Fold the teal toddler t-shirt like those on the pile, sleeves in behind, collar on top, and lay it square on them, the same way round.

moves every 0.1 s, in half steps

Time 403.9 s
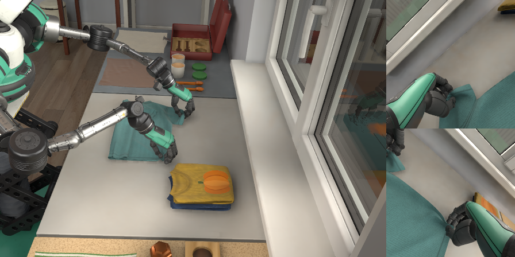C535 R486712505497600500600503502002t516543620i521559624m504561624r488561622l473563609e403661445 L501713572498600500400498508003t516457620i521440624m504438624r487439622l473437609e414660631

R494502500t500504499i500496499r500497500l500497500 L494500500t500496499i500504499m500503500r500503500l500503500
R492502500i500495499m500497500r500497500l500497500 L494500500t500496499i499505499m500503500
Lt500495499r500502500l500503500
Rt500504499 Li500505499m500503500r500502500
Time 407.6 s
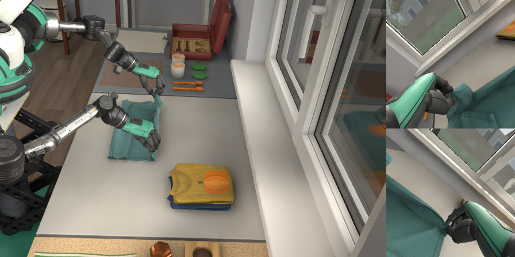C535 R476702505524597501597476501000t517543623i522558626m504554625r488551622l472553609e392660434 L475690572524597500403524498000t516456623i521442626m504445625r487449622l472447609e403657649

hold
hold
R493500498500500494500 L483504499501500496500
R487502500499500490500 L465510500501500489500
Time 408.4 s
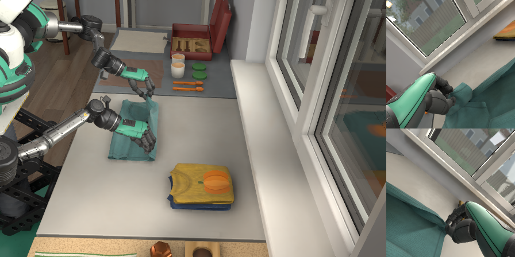C535 R473703505535594500594465501000t517543623i522558626m504554625r488551622l472553609e388660432 L466693572534594500406534499000t516456622i521441626m504445625r487449622l472447609e399659653

R487506500500500487500 L466520500500500492500
R490504501500500487500 L470520498500500492500
R489506499501500489500 L473520500500500492500
R491506498501500489500 L473524500500500494500
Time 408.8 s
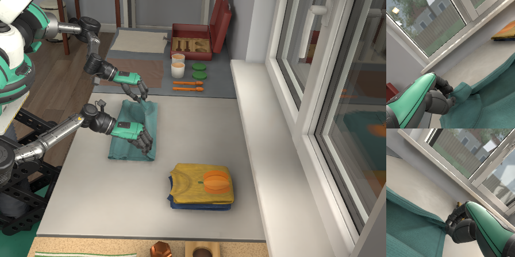C535 R471703505542591501591458501000t517544622i522558626m504554625r488551622l472553609e385662431 L460697572540592500408540498000t516456622i521441626m504445625r487449622l472447609e396662654

R491508498502500491500 L475524501500500494500
R492508500500500492500 L477526501502500493500
R492510500499500490500 L481526499502500491500
R494508502501500489500 L483526499500500494500
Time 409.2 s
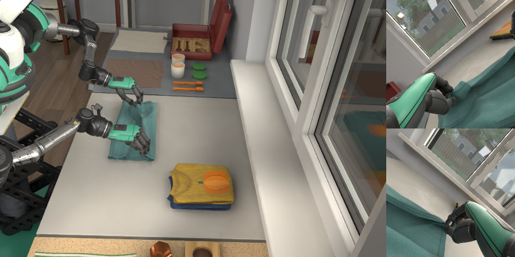C535 R470705505548588500588452501000t517544622i522558626m504554625r488551622l472553609e383663431 L456703572544590501410544499000t516456622i521441626m504445625r487449622l472447609e394665655

L489516499
L496506499499500498500
hold
hold
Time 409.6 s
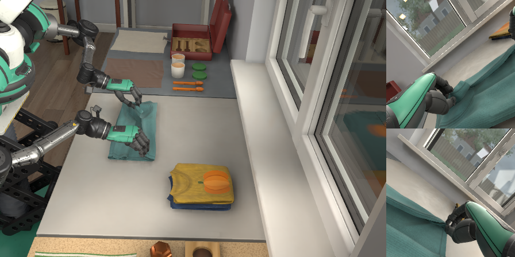C535 R470706505550587501587450501000t517544622i522558626m504554625r488551622l472553609e383664431 L455704572545589500411545499000t516456622i521441626m504445625r487449622l472447609e393666655

hold
R494502500 L500502500
R487502500 L501504502
R485504498 L501504502501500502500
R487502498 L500502500501500504500t500489496
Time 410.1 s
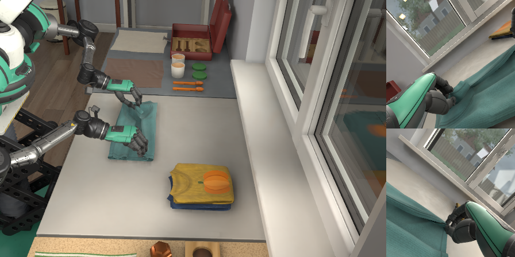C535 R468706505550587501587450501000t517544622i522558626m504554625r488551622l472553609e382664430 L455705572545589501411545499000t516456622i521441626m504445625r487449622l472447609e392666655

R489502499499500504500t499506498i499492497m500499499r500502500l500502500 L498500499500500506500t500494498i499508497m500501499r500498500l500498500
R489500499500500513500t498498501i499497499m500502500r500506500l500505500 L494498500498500509500t499502500i500504498m500498500r500495500l500495500
R490498501499500519500t498487502i499506500m500510501r500513500l500510500 L490498501500500513500t499514502i500495500m500491501r500489500l500489500
R487496500499500523500t498491502i500501500m500504501r500507500l500507500e510482499 L487496500499500519500t499509502i500500499m500496501r500494500l500494500e507484502
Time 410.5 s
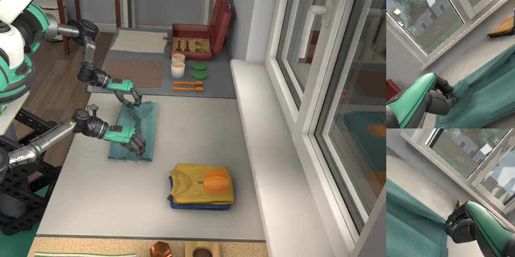C535 R466706505544590501590456501002t516540624i521558625m504557625r488557622l472558609e382663430 L454705572540592500408540499003t516460623i521442625m504442625r487444621l472441609e393666655

R481496499497500526500t499488501i500507500m500508500r500508500l501508500e512480498 L481498499501500523500t499513501i500493500m500493500r500491500l500493500e509484502
R474496497498500528500t500497500i500501500m500501500r500501500l501503500 L477496499499500523500t500504500i500498500m500499500r500497500l501497500
R468494499500500527500t500493500i500506500m500506500r500506500l500507500 L473496500499500525500t500507500i500493500m500494500r500493500l501493500
R469488501501500523500r500505500 L473490500499500523500
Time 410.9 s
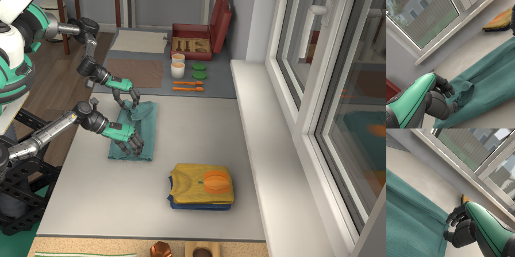C535 R460706505527596500596473501018t515530624i521563626m504563625r488563622l473565609e383659429 L449705572524597500403524499019t515470624i521436625m504437625r487436622l473434609e394663655

R479490500m500504500 L481492499501500516500t500503500l500496500
R491496498500500506500
hold
hold
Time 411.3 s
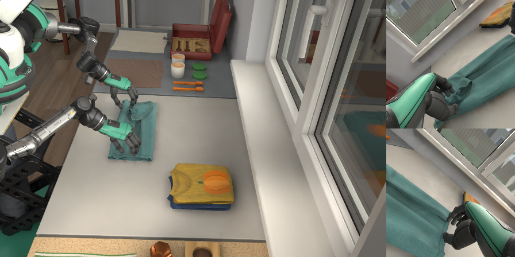C535 R457705505521598501598479501026t515526625i521567626m504567625r488568622l472569609e383658429 L447704572517598501402517499026t515473624i521433625m504433625r487432622l473430609e395662655

hold
R498486499499500504500t500498500i500502500m500502500r500502500l500502500 L498484501500500506500t500502500i500499500m500498500r500498500l500498500
R495472497498500509500t500499500m500501500r500501500 L496470501499500511500t500503500i500497500m500497500r500497500l500497500
R494460495499500511500t500497500i500503500m500503500r500503500l500503500 L496460501498500515500t500503500
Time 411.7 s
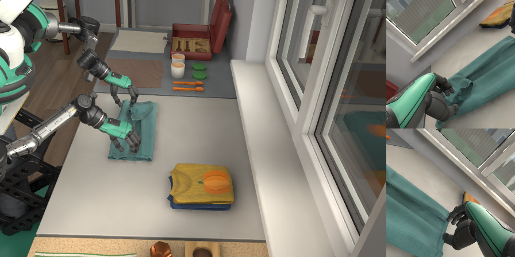C535 R457702505518598500598482501028t515525625i521568626m504569625r488569622l472571609e384657429 L446701572514599500401514498029t515475624i521431625m504431625r487431622l473429609e395661655

R496460495500500513500t500498500m500501500r500501500 L498462501498500515500t500503500i500497500m500498500r500498500l500497500
R502458493500500513500t500497500i500503500m500503500r500503500l501503500 L502458501500500513500m500498500r500498500
R506458492500500513500i500501500m500501500r500501500l501501500 L507458502500500508500t500503500i500498500m500497500r500497500l500497500
R511456488500500513500t500497500i500503500m500503500r500503500l500503500 L514454504500500506500i500498500e512474498
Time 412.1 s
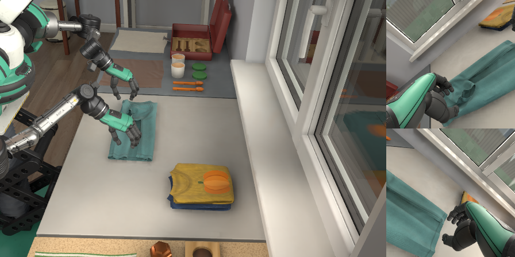C535 R457695504510600500600490501033t515523625i521571626m504571625r488572622l473574609e385654429 L446693572505600500400505498034t515478624i521428625m504428625r487428622l473426609e398658654

R514454483500500513500t500498500i500501500l500501500 L519454507500500506500t500503500i500497500m500497500r500497500l500498500
R518452478500500513500t500497500i500503500m500503500r500503500l500503500 L526452509500500506500l500498500
R520454477499500511500 L528454510500500506500
R514468485 L519468507
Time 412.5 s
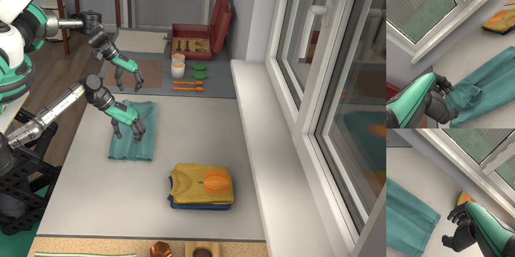C535 R459686500502600500600498501038t515520625i521573626m504574625r488574622l473576609e387650429 L450685573501600500400501499040t515480624i521426625m504426625r487425622l473424609e400653654

L507486504501500502500
hold
hold
hold
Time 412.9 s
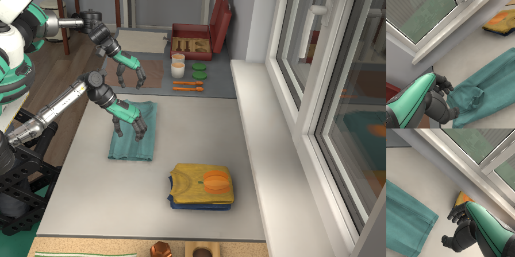C535 R460684499500600500600500501040t515519625i521574626m504574626r488575622l473577609e387650429 L452682574500600500400500499040t515480624i521426625m504425625r487425622l473423609e400653653

R509502502500484500500i500499500 L498502480500514500500i500501500m500501500r500501500l500501500
R518504503500468500500t500501500m500499500r500499500l500499500 L496502459500528500500t500499500
R523504501500458500500 L497504447500536500500t501496500
R524504503500458500500i500499500 L497506447500534500500t500499500i500501500m500501500r500501500l500501500
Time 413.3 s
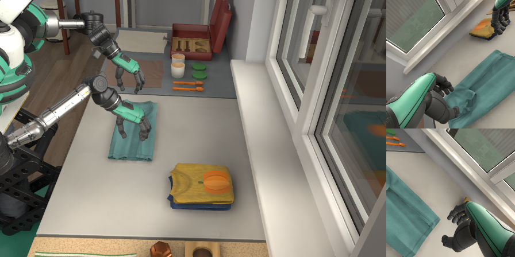C535 R464684499500600500597500522038t515520625i521573626m504573625r488574622l473576609e387650429 L451683566500600500401500517037t515478624i521426625m504426625r487426622l473424609e402653651

R522506504500458500500e499496498 L494508445500534500500t500497500i500501500m500502500
R521508506500458500500t500501500i500498500r500499500l500499500e502498499 L494508445499536498500t500501500m500501500r500501500
R520508504502458499500i500499500m500499500e505500503 L495508447499536498500
R518508505502458499500i500499500r500499500l500499500 L494508445498536501500t500501500i500501500r500501500l500501500
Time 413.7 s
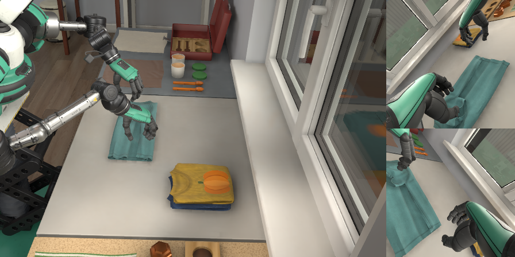C535 R468686500500600500587500549037t515521625i521572626m504573625r488573622l472575609e388650429 L450685556500600501408500540036t515479624i521427625m504428625r487427622l473425609e406655647

R516510504500458500500t500501500m500499500r500499500l500499500 L494508445498534501500e516502478
R514510504500458500500i500499500r500499500l500499500 L494510443500534500500t500499500i500501500m500501500r500501500l500501500
R512510505500458500500t500501500m500499500 L494510445499534498500t500496500i500501500
R512510505502458499500t500501500 L494510443500534500500t500499500
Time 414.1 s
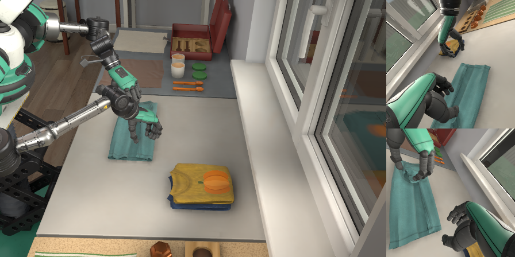C535 R471688501500600500572500570035t515521625i521571626m504572625r488572622l472574609e390651431 L449687546500600500419500558035t515478624i521428625m504428625r487428622l472426609e409656641

R510512505500462500500 L495512441500534500500t500497500i500501500m500501500
R511514507500466500500t500501500m500499500r500499500l500499500 L494514437500534500500t500501500i500499500r500501500l500501500
R509514508500468500500 L495516433498534499500i500500501
R507516510500468500500 L494518431498532499500
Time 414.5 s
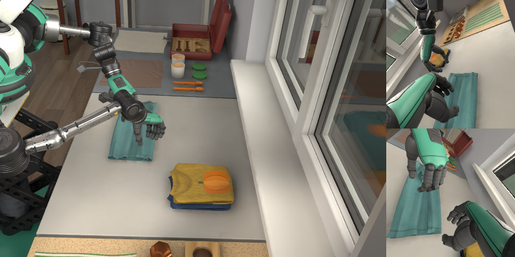C535 R473691503500600500550500587034t515522625i521571626m504571625r488571622l472574609e394654434 L448690532500600500437500578033t515477624i521428626m504429625r487429622l472426609e413658633

R505516511500468500500 L493520429498532501500i500501500
R503518511500468500500 L492520431500532500500e520504448
R503518511502468499500 L493522435499534498500e517502451
R503520511500468500500 L495520441499534498500
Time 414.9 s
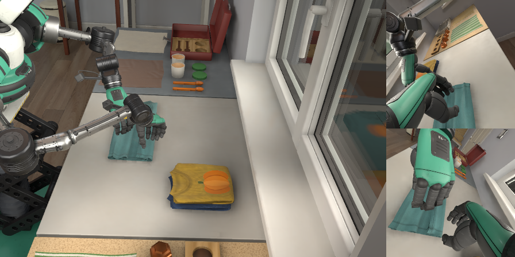C535 R474695505500600500529500596033t515522625i521571626m504571625r488571622l472573609e398656438 L446694518500600501457499590033t515477624i521429625m504429625r487429622l472426609e417659623

R503518510500468500500 L495520449498532501500
R500516508500470500500 L496520459498530501500
R500516506500478500500 L497520470499522498500
R499516504500488500500 L497518476499514498500
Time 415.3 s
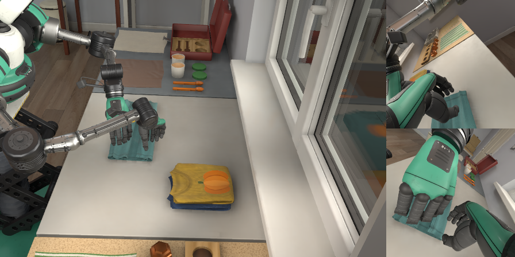C535 R474698506500600500511500599033t515522625i521571626m504571625r488571622l472573609e402658443 L445698510500600500474500597033t515477624i521429625m504429625r487429622l472426609e419661615

R499516504500494500500 L498518480500510500500
R499514502500496500500 L499518484500508500500
R499512502500496500500 L500518487500508500500
R499512502500496500500 L500516492498508501500
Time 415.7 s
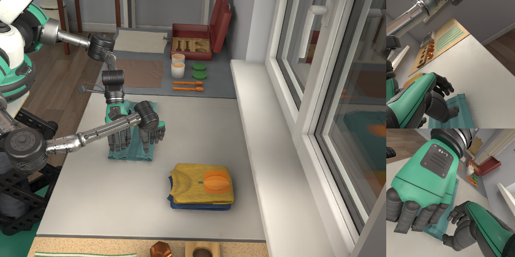C535 R474701507500600500508500600033t515522625i521571626m504571625r488571622l472573609e403660444 L445702507500600501480499598033t515477624i521429625m504429625r487429622l472426609e419662611

R499508502
hold
hold
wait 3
R499512502 L497512505502500499500
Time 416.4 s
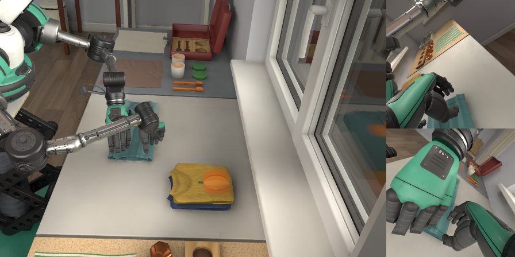C535 R474702507500600500508500600033t515522625i521571626m504571625r488571622l472573609e403660444 L445703507499600500481500598033t515477624i521429625m504429625r487429622l472426609e418663611

R500522506502500499500e501502502 L494524508
R500528506 L494530508502500499500
R501522504502500499500 L495524506502500499500
R499522502 L497520503
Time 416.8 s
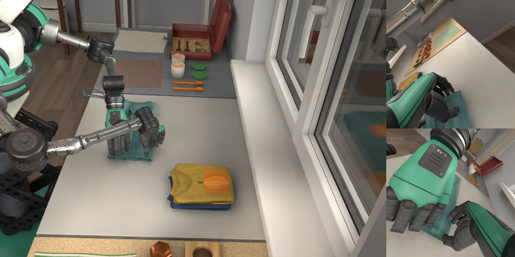C535 R474707508500600501507499600033t515522625i521571626m504571625r488571622l472573609e403661445 L444708508500600501481499598033t515477624i521429625m504429625r487429622l472426609e417665612

R501518502 L498518501
R500516500 L500516500
R498514501 L500514500
R498512501 L500512500
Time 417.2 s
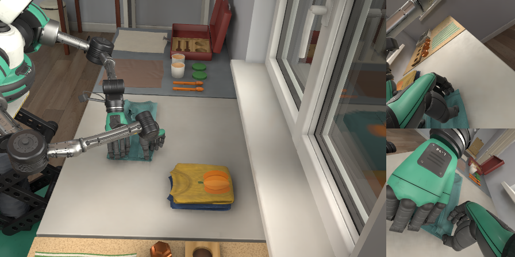C535 R474710508500600501507499600033t515522625i521571626m504571625r488571622l472573609e402662445 L444711508500600501482499598033t515477624i521429625m504429625r487429622l472426609e417666612

R500508500 L500510500
R500508500t500501500
hold
Lt500499500
Rt501501500
hold
Rt501504499i500497499m500499499r500495500l500495500 Lr500504500l500504500
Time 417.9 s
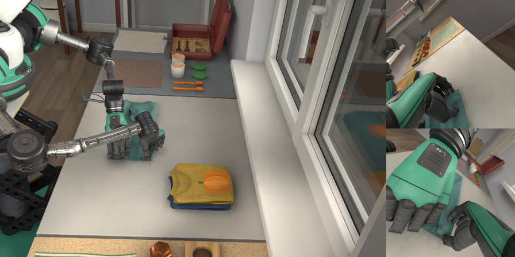C535 R474711508500600501507499600033t515522625i521571626m504571625r488571622l472573609e402663445 L444711508500600501482499598032t515477624i521430625m504430625r487429622l472426609e417667612

R501506502t501509498i500495499m500498499r500493500l500493500 L499508504t501493499i500503500m500501500r500506500l500506500
R499506504t501515497i500492498m500496499 L500508506502500501500t501487497i500506499m500503499
Rt501516496i500492498m500496499 L500508506t502483496i500508498m500504499l500503500
R501504504i500493499m500496500 L500506506i500507499m500504500r500502500l500502500
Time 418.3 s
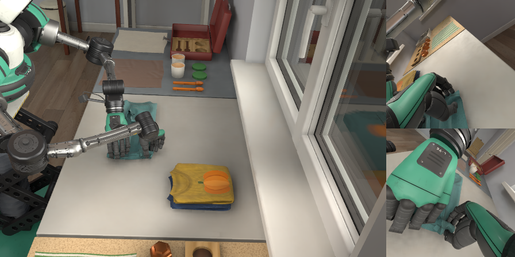C535 R474711509500600501507499600015t516535622i521564624m504567624r488564622l472567609e403663445 L444712509500600501482499598018t516466622i521435624m504433624r487435622l472432609e417667612

R502504506t501507498i500495499m500497500r500498500l500498500 L498506507t501492498i500505499m500503500r500502500l500503500
R502502506i499495499m500497500l500497500 L498504507t500496499i500504499m500503500r500503500l500503500
R502502506t500506499i499495499m500497500r500497500l500497500 L500506506t500496499i500504499m500503500r500503500l500503500
R501502504r500497500l500497500 L500504506
